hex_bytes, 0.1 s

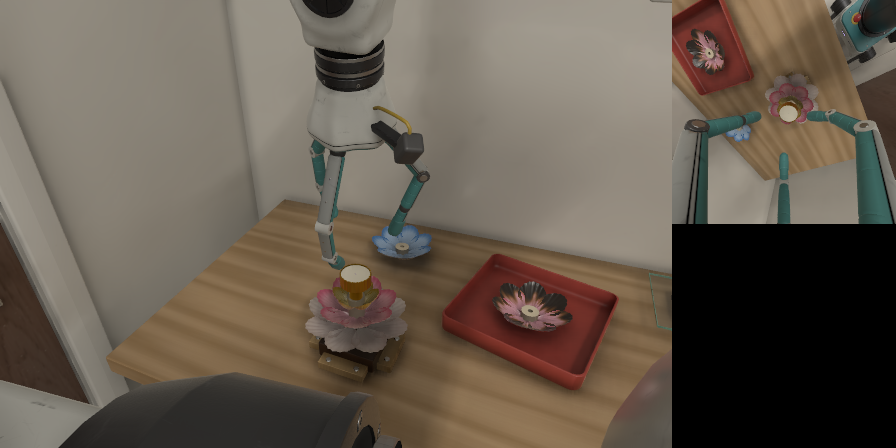R 10 298 468, 1 97 25, -100 3 -8, 79, tips 0 -46 199, 40 23 199, -40 23 199. Camera 487, -2 52 85, 100 4 0

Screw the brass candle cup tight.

7EC7FC7A47FA7617628BA800800800800800800800800800
